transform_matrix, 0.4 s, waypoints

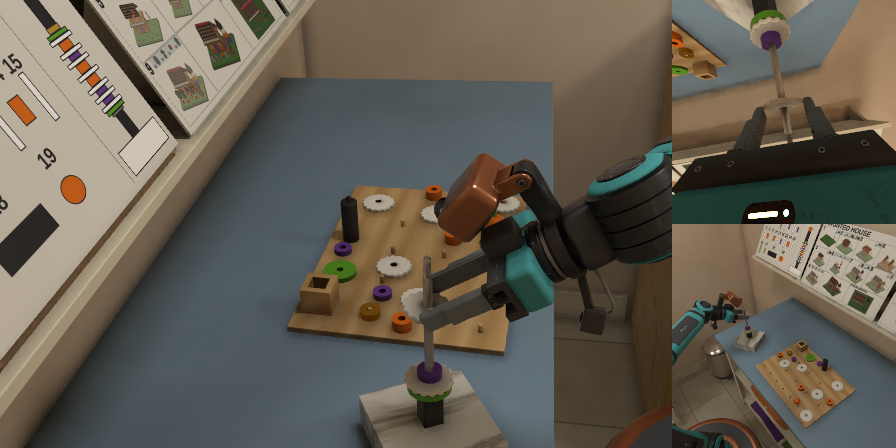R 510 295 1032, 85 4 -52, -4 100 0, 53. Camera 423 1002 1564, 22 -83 -52, -97 -22 -7
matrix: -0.519 -0.044 0.853 0.510 -0.024 0.999 0.037 0.295 -0.854 -0.001 -0.520 1.032; gripper: 0.053

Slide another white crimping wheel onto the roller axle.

matrix: -0.406 -0.053 0.912 0.509 -0.022 0.999 0.049 0.295 -0.914 0.000 -0.407 0.972; gripper: 0.050
